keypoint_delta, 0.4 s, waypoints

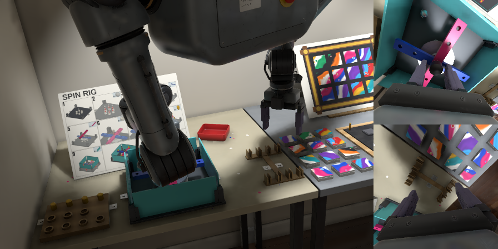R 239 515 1011, 0 100 0, 83 0 -55, 94. L -121 554 945, 0 100 0, 87 0 50, 46. Base. Camera 645, -5 42 90, 99 11 0

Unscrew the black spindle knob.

R501500500 L501500500461500478540500524 B500500500
